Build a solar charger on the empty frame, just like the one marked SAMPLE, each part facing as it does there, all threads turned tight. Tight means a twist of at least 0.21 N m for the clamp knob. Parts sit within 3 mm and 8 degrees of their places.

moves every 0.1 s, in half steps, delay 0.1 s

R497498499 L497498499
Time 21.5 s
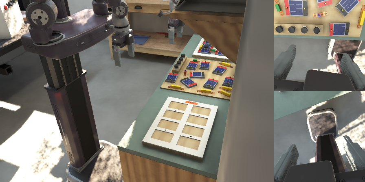C534 R481629505501600500446500416094e452508501 L547642585499600500446499416094e517522581

B503504503
B511513511
B521525522
B529536531
B533543535
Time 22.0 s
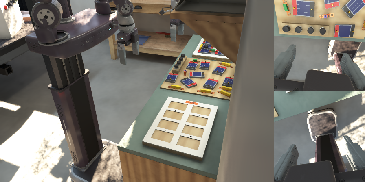C534 R489628509501600500450501414094e460508504 L552641592500600500450500414094e522522586

B534544536
B531540533
B524531526
B514518516
hold
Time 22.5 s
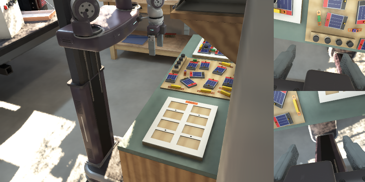C534 R519629528500600500460500409094e488508518 L571643618499600499460499408094e540521607

hold
hold
hold
hold
hold
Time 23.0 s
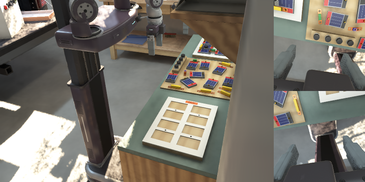C534 R517629528501600500460500408094e490508519 L570642617499600500460500408094e541522609

hold
hold
hold
hold
R502498486500504500500 L499498498500492500469
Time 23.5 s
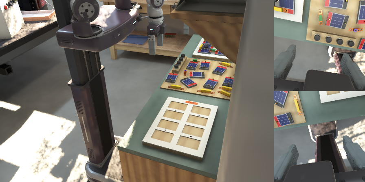C534 R518629528501600500460500408094e490508519 L570642617499600500460499408094e541522609

R505494470500508500500 L500500496500484500500
R506490441500514500500 L500498487500478500500
R505486412500522500500 L498496479500474500500
R498482385500530500500 L498496474500470500500
R490480369500534500500 L499496471500466500500
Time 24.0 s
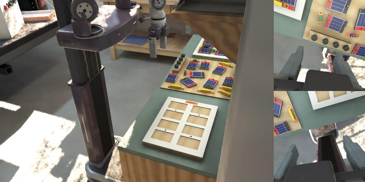C534 R519627514500600501449501414094e490506512 L571642615499600500477499403063e542521607

R476480364497536499500 L501496470500464500500
R465480365497536499500 L501494470499462498500
R452478370498536501500 L501494470499460498500
R440478376496536502500 L500492473500460500500
R428478384496538502500 L499492471500458500500
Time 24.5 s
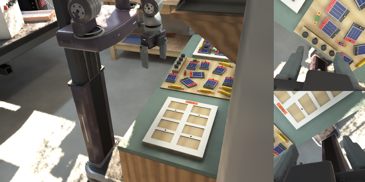C534 R511621480501600502424502435094e483502492 L571642607499600500511500401063e542521603

R419480393496538502500 L502490472499458498500
R407480401496536502500 L502490472499456498500
R399478412496536502500 L500488473500456500500
R392478424496536502500 L501486475500456500500
R387478436497538504500 L502484477500458500500
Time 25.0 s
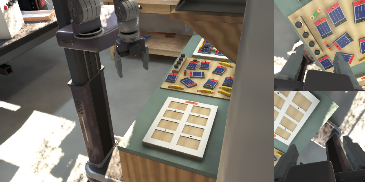C534 R491617456501600501408502460094e468498480 L572640601499600500545500411063e542519598

R383480449499538503500 L500482478499460498500
R381480459499536503500 L501478479499460498500
R376480473497536504500 L500476482498462501500
R376478484498536505500 L500474487498464501500
R380478498500536504500 L500476491500466500500
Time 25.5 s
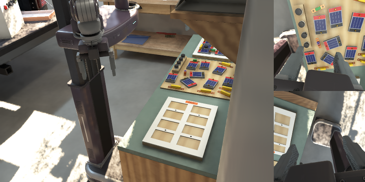C534 R458611444502600500400502495094e451495479 L573634595500600500576500435063e539516594

R387480508500534504500 L499476494500470500500
R404484515499530503500 L499478498500474500500
R425486516499524503500 L500484500499476498500
R448490513500516504500 L500490500499482498500
R469494509502510504500 L500492500500490500500
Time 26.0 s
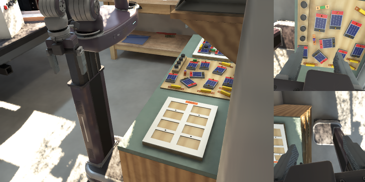C534 R434607446502600499402502521094e441493485 L573629593500600500590500457063e536512593

R485498505
R495498503
hold
hold
hold
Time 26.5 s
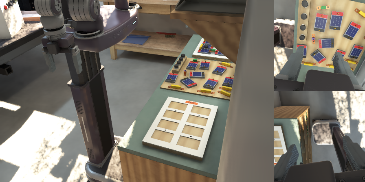C534 R431607447501600500403501524094e440493486 L573628593500600500591500459063e536512593

hold
L496498502
R496498502
hold
hold
hold
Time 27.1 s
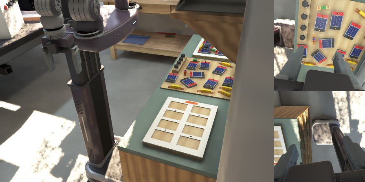C534 R431607447500600500403500524094e440493486 L573628593500600500591500459063e536512593

R500502500 L498502501
R500510500e499508498 L498508501e501510502
R498520501e500520500 L500518500e500520500
R498530501e501532502 L500530500e500532500
R498540501e499538498 L498540501e503540501
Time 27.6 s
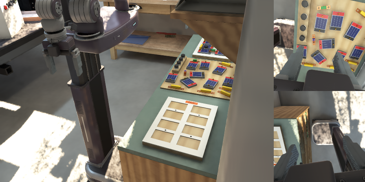C534 R431610447500600500403500524094e440495486 L573631593500600500591500459063e536514593

R500548500e498542492 L498550501e505546502
R498548501e498542492 L500548500e505546502
R498542501e499540498 L500542500e503542501
R498538501e501538502 L498536501e498538501
R498538501e501538502 L499538503e498540501
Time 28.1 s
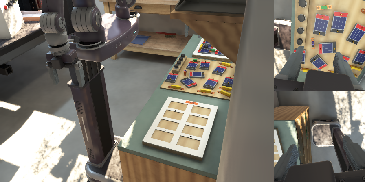C534 R431622447500600500403500524094e440505484 L573643593500600500591500459063e537525593

R498538501e501540502 L499538503e498540501
R500540500e501540502 L498540501e500540500
R500538500e501540502 L498538501e500540500
R498538501e501538502 L500538500e500540500
R498536501e501538502 L500536500e500538500
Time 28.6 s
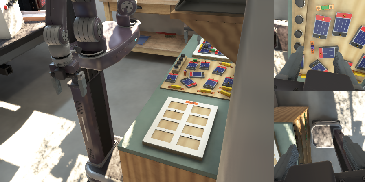C534 R431632447500600500403500524094e440516484 L573654594500600500591500459063e537535593

R498536501e501538502 L498536501e500538500
R500540500e499540498 L498540501e500540500
R498540501e500540500 L498538501e500540500
R498540501e500540500 L500538500e500540500
R498538501e500538500 L500538500e500540500
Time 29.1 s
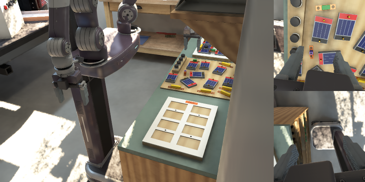C534 R431642447500600500403500524094e440526484 L573664594500600500591500459063e537545593

R500536500e501538502 L498536501e498538501
R500536500e501538502 L498536501e498538501
R498538501e501538502 L498538501e500538500
R498538501e501538502 L500538500e500540500
R498538501e501538502 L500538500e500540500
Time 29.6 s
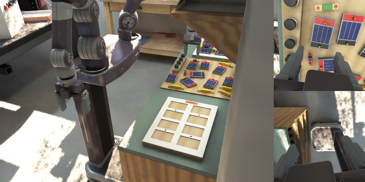C534 R431653447500600500403500524094e440536484 L573674594500600500591500459063e537556593

R500532500e503536505 L498532501e496536500
R500524500e504532512 L498524501e494530501
R498514501e502520508 L498512501e494520501
Le498508501
R498500501
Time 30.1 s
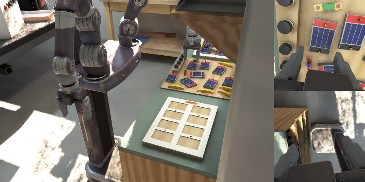C534 R431659447500600500403500524094e440545486 L573680594500600500591500459063e535564593

hold
hold
hold
L504506503
L504514504
L505522506
